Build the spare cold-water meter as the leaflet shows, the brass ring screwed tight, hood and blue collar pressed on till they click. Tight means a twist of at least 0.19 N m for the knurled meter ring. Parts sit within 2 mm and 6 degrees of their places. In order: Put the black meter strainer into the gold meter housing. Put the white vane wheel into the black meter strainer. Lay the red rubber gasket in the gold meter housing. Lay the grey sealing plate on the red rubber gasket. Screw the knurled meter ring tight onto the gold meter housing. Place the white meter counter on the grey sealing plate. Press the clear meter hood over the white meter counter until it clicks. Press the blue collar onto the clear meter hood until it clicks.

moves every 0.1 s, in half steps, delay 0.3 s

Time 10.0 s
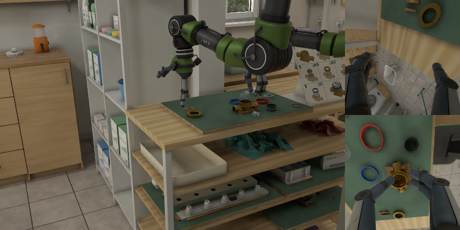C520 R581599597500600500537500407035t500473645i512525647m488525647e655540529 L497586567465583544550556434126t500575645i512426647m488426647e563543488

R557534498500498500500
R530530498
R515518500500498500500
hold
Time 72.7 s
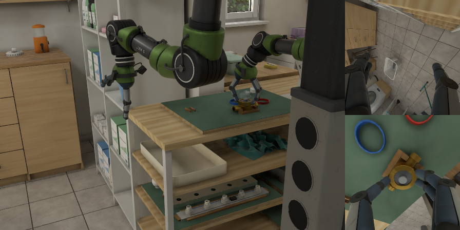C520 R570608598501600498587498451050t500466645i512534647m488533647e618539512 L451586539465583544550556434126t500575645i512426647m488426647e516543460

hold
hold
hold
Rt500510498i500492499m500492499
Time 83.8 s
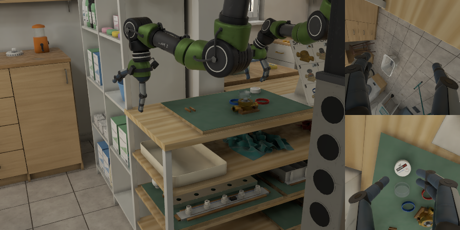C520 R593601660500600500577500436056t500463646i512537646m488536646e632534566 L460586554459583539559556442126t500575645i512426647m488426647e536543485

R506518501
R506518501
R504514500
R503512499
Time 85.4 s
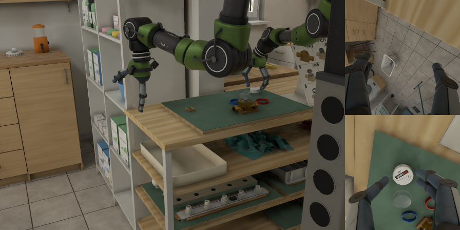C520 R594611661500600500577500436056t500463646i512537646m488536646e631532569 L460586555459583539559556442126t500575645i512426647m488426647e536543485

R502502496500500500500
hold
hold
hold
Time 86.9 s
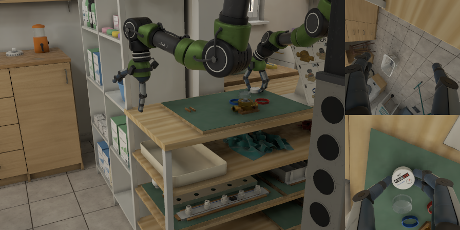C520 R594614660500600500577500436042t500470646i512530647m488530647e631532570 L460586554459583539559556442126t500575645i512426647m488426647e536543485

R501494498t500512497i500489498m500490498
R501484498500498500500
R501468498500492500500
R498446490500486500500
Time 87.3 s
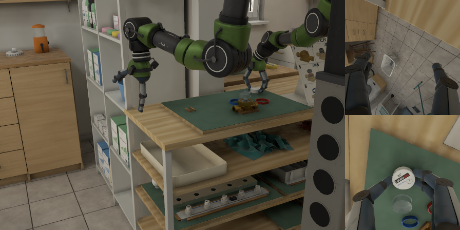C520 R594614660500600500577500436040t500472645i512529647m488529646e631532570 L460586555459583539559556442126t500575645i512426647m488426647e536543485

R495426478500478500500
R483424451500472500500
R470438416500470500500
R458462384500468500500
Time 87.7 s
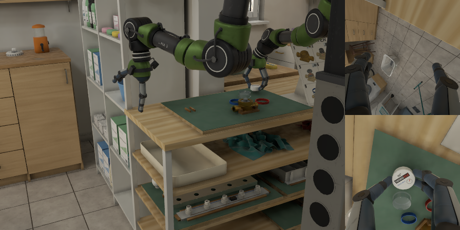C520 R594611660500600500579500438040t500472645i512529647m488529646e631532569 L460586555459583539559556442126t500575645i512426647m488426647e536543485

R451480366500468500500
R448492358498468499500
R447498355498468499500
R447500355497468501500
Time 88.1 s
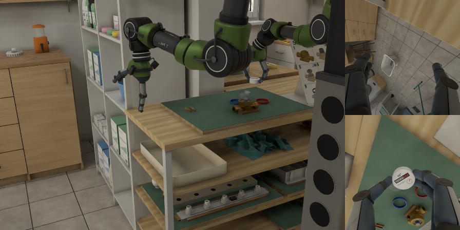C520 R590600650500600501587500451040t500472645i512529647m488529646e633537559 L460586555459583538559556442126t500575645i512426647m488426647e536543485

R449500356497468501500
R451500361499468502500
R454500369500468500500
R459502387500470500500
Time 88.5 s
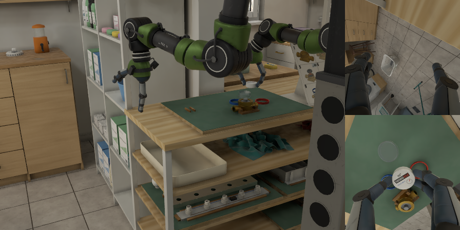C520 R581599627501600501595500468040t500472645i512529647m488529646e635542543 L460586554459583539559556442126t500575645i512426647m488426647e535543485

R466502406497474501500
R477504435497480501500
R489504462
hold
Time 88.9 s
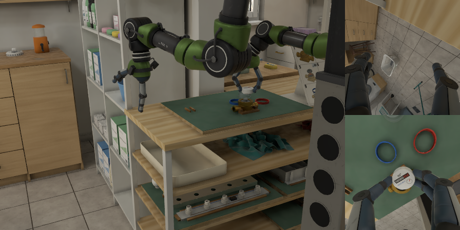C520 R573600606501600501599500485040t500472645i512529647m488529646e640543532 L460586554459583539559556442126t500575645i512426647m488426647e535543485

hold
hold
R501502498
R501506498
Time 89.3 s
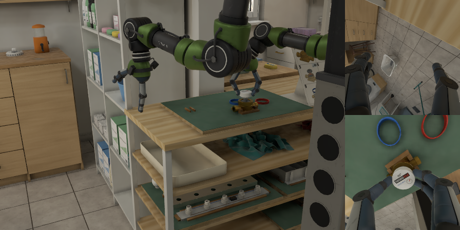C520 R570600598500600500600500493040t500472645i512529647m488529646e641544529 L460586554459583539559556442126t500575645i512426647m488426647e535543485

R501512498
R501516498
R501520498
R501522498
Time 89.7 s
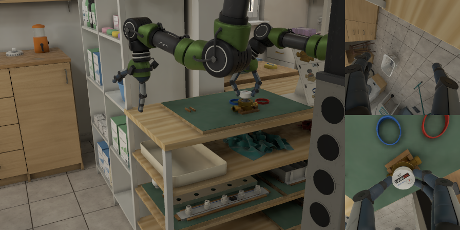C520 R570601598500600500600500494040t500472645i512529647m488529646e641544529 L460586554459583539559556442126t500575645i512426647m488426647e535543485

hold
R503508499
hold
hold
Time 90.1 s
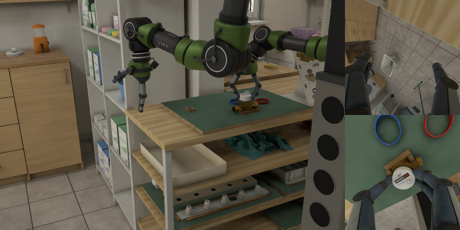C520 R570604598500600500600500494040t500472645i512529647m488529646e641544529 L460586554459583539559556442126t500575645i512426647m488426647e535543485

hold
hold
Rt500506499i500494499m500495499
Rt500499500i500499500m500499500
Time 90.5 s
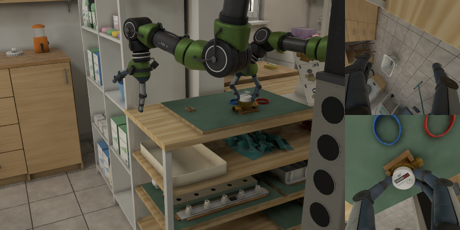C520 R570605598500600500600500494040t500472645i512529647m488529646e641544529 L460586554459583539559556442126t500575645i512426647m488426647e535543485

Rt500499500i500502500m500502500
Rt500498500i500503500m500503500
Rt500497500i500504500m500504500
Rt500496500i500504500m500504500
Rm500502500
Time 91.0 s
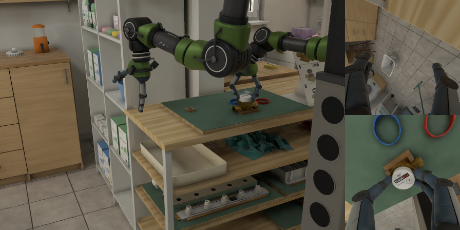C520 R570605598500600500600500494044t500470645i512531647m488531646e641544529 L460586554459583539559556442126t500575645i512426647m488426647e535543485

Rt500497500
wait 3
R501484498t500495500i500504500m500505500
R501470503
R506458520500498500500m500504500
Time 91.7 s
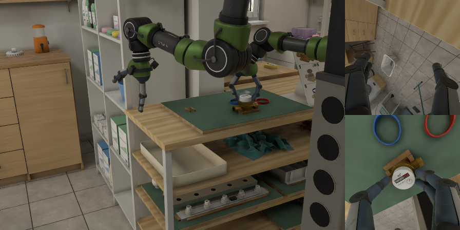C520 R570605598500600500600500494052t500465645i512535647m488534646e641544529 L460586554459583539559556442126t500575645i512426647m488426647e535543485

R511458544
R516468580
R520482606500498500500
R524492625
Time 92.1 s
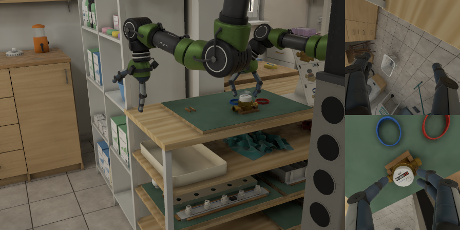C520 R570601599500600500600500494060t500461645i512538647m488538646e641544529 L460586554459583539559556442126t500575645i512426647m488426647e535543485

R526496632500498500500
R527496635
R526500631502498501500
R524508621502498501500
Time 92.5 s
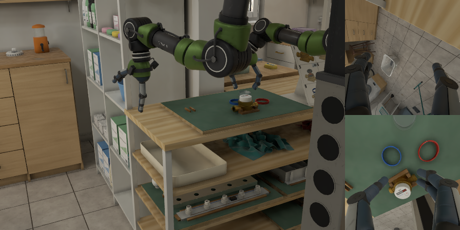C520 R573598616500600500600500495060t500461645i512538647m488538646e636542539 L460586554459583539559556442126t500575645i512426647m488426647e535543485

R523520605
R515534577500498500500
R511540549
R505532522
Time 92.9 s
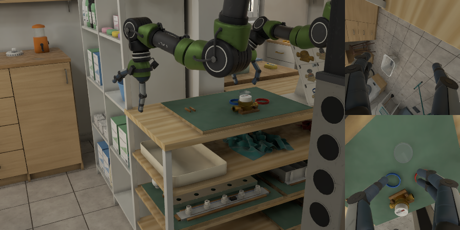C520 R577599637500600500600500496060t500461645i512538647m488538646e631538555 L460586555459583539559556442126t500575645i512426647m488426647e535543485

hold
hold
R503500499
hold
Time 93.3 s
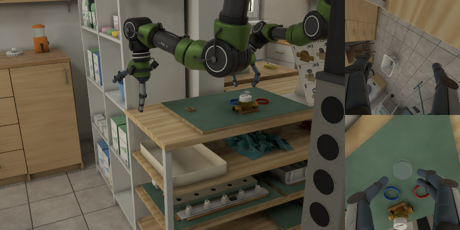C520 R578604645500600499600500497060t500461645i512538647m488538646e628533565 L460586555459583538559556442126t500575645i512426647m488426647e536543485

hold
R500514500
R498530499
R498542499
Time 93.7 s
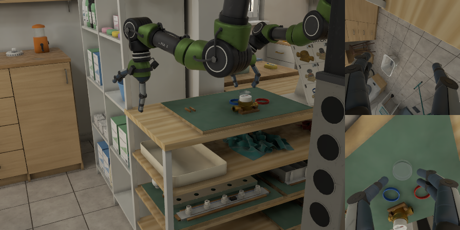C520 R579605645500600500600500497060t500461645i512538647m488538646e628533566 L460586554459583539559556442126t500575645i512426647m488426647e536543485

R498544499
R500536500502498501500
R501528498
hold
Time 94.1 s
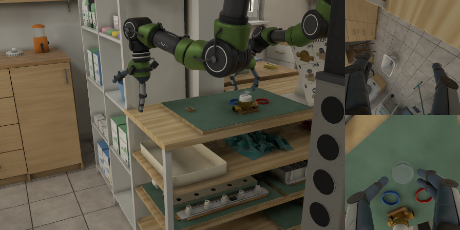C520 R578610646500600499600500497060t500461645i512538647m488538646e628533567 L460586554459583539559556442126t500575645i512426647m488426647e536543485

hold
R501502498
hold
hold
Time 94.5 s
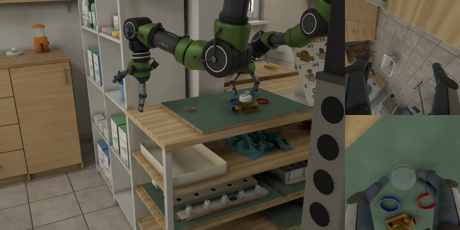C520 R578614646500600500600500498060t500461645i512538647m488538646e627532569 L460586555459583539559556442126t500575645i512426647m488426647e536543485

hold
Rt500508500i500492500m500492500
Rt500503500i500498500m500498500
Rt500511499i500492499m500492499
Rt500505500i500495500m500495500
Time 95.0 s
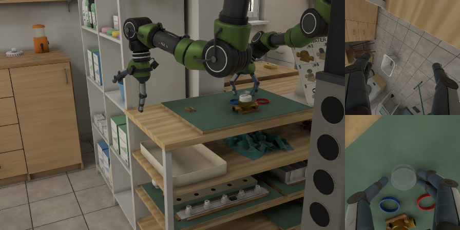C520 R578615646500600500600500498060t500461645i512538647m488538646e627532569 L460586554459583539559556442126t500575645i512426647m488426647e536543485

Ri500495500
Rt500503500m500497500
Rt500513497i500490498m500491498
Rt500522493i500484496m500484496
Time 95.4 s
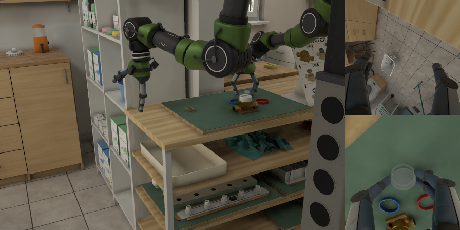C520 R578614646500600500600500498047t500468645i512532647m488532646e627532569 L460586554459583539559556442126t500575645i512426647m488426647e536543485

R503496499t500524492i500482495m500482495
R503494499t500524492i500481495m500481495
R503484499t500523493i500480495
R501470498
R501450494
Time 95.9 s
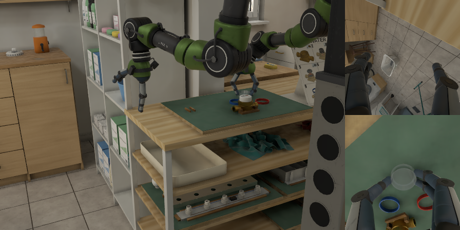C520 R578614646500600500600500498044t500470644i512531647m488532646e627532569 L460586554459583539559556442126t500575645i512426647m488426647e536543485

R499428488
R496418465
R491420432
R485440399
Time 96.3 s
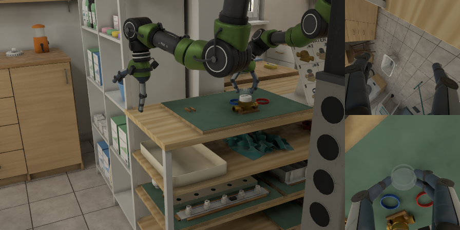C520 R578611646500600500600500498044t500470644i512531647m488532646e627532567 L460586555459583539559556442126t500575645i512426647m488426647e536543485

R480464375
R480484361
R478494356
R478498360
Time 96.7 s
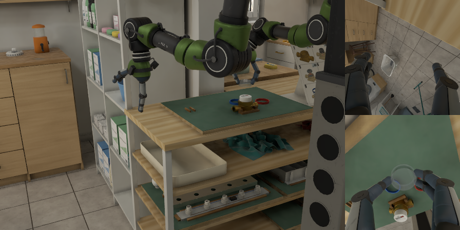C520 R577599638499600501600501498044t500470644i512531647m488532646e630537558 L460586555459583538559556442126t500575645i512426647m488426647e536543485

R480500370
R482502389
R489504409
R491504437
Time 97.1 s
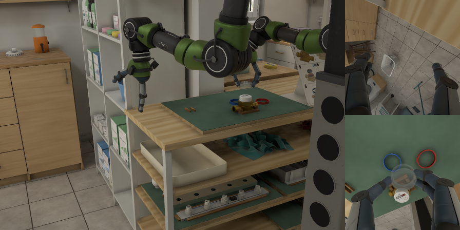C520 R573597616500600501600500498044t500470644i512531647m488532646e635542540 L460586554459583539559556442126t500575645i512426647m488426647e535543485

R495504463
R499502482
hold
hold
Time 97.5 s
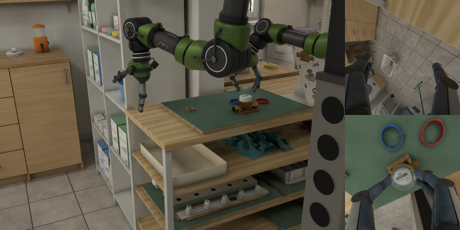C520 R570597600500600501600500498044t500470644i512531647m488532646e641544530 L460586554459583539559556442126t500575645i512426647m488426647e535543485

hold
R502502501
R502506501
R500512500
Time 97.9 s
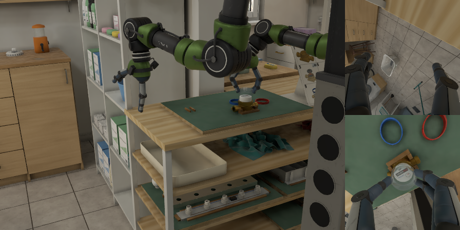C520 R570598598500600500600500498044t500470644i512531647m488532646e641544529 L460586555459583539559556442126t500575645i512426647m488426647e535543485

R500516500
R501520498
R503522499
R503522499
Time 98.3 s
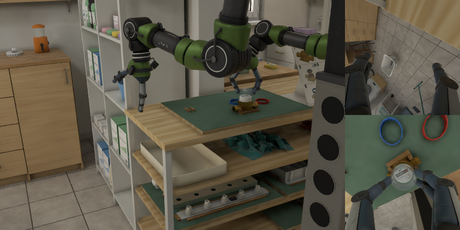C520 R570598598500600500600500498044t500470644i512531647m488532646e641544529 L460586554459583539559556442126t500575645i512426647m488426647e535543485

R503522499
R501518498
R501514498
R501510498
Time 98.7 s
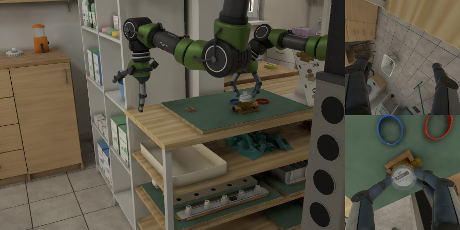C520 R570602598500600500600500498044t500470644i512531647m488532646e641544529 L460586554459583539559556442126t500575645i512426647m488426647e535543485

R501510498
R501510498
R503510499500500500500
R503504499
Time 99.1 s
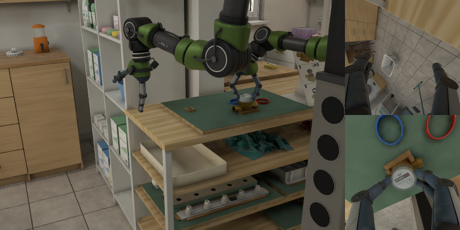C520 R570604598500600500600500498044t500470644i512531646m488532646e641544530 L460586554459583539559556442126t500575645i512426647m488426647e535543485

R503498499
R503494499
R503490499
hold
R501490498
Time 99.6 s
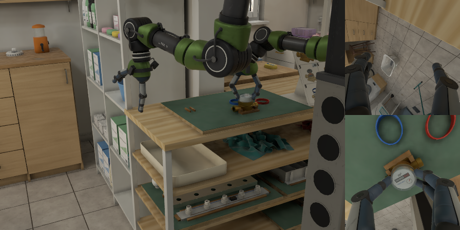C520 R570604598500600500600500498044t500470644i512531646m488531646e641544530 L460586554459583539559556442126t500575645i512426647m488426647e535543485

hold
R501492498
hold
hold
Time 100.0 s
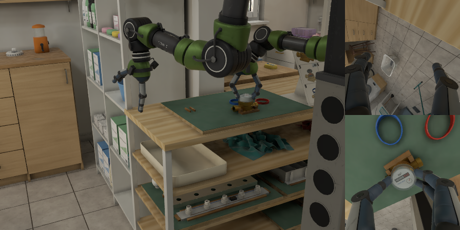C520 R570604598500600500600500498044t500470644i512531647m488531646e641544529 L460586555459583538559556442126t500575645i512426647m488426647e535543485

R500498500t500511497i500490498m500490498
R501502498t500499500i500499500m500499500
R501502498t500499500i500501500m500501500
Rt500498500i500503500m500503500
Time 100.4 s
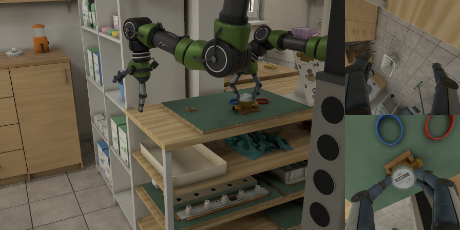C520 R570603598500600500600500498044t500470644i512531647m488532646e641544529 L460586554459583539559556442126t500575645i512426647m488426647e535543485

Rt500497500i500504500m500504500
Rt500497500i500504500m500504500
Rt500497500
Rt500497501m500501500
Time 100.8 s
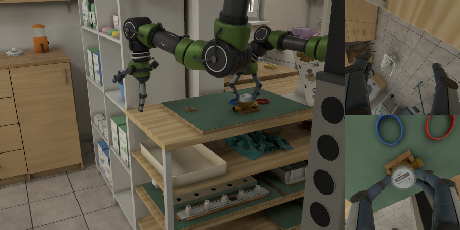C520 R570604598500600500600500498050t500467645i512534647m488535646e641544529 L460586554459583539559556442126t500575645i512426647m488426647e535543485

Rt500497501
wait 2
R503484499t500496500i500504500m500504500
R501470503
R497458521i500503500m500503500
R493458545
R488470580
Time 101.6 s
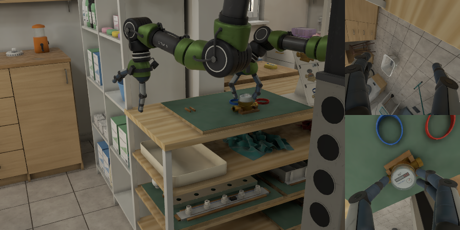C520 R570604598500600500600500498058t500462646i512537647m488537646e641544529 L460586554459583539559556442126t500575645i512426647m488426647e535543485

R484486603
R483506611
R483524600
R489540572
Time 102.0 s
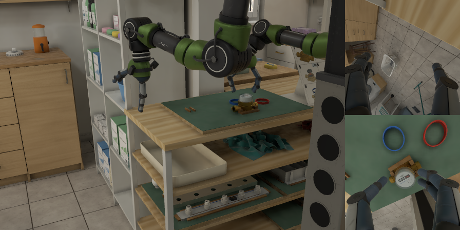C520 R569598604500600500600500498064t500459645i512540647m488540646e638543534 L460586554459583539559556442126t500575645i512426647m488426647e535543485

R494546543
R498534519
R502518505
hold
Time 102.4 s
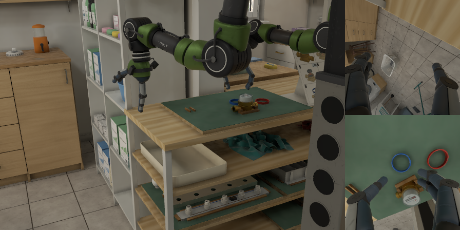C520 R566600620500600500600500498064t500459645i512540647m488540646e630540547 L460586555459583538559556442126t500575645i512426647m488426647e535543485

hold
R501500498
hold
R501508498
